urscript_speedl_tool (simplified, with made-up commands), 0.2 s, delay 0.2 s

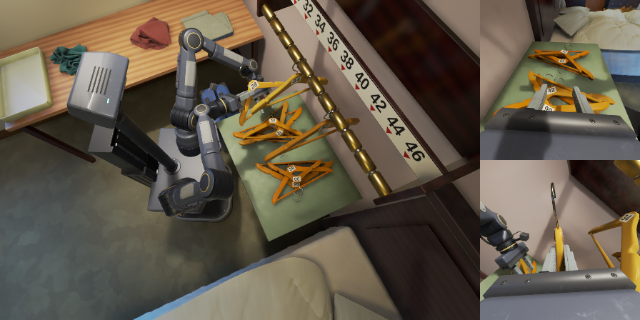R 9 805 568, 84 11 53, 46 -65 -60, 14. L 99 1045 636, 41 50 -76, -90 8 -43, 50. Base. Camera 1966, -4 95 32, 100 4 0

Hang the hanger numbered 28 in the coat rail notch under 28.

right: speedl(in_tool([0.175, -0.021, 0.040, -0.14, -0.14, 0.70]), a=5)
right: rq_move(255)
left: speedl(in_tool([-0.053, -0.021, 0.009, 0.45, -0.12, -0.41]), a=5)
left: rq_move(139)
set_base([0.000, 0.000, 0.00])
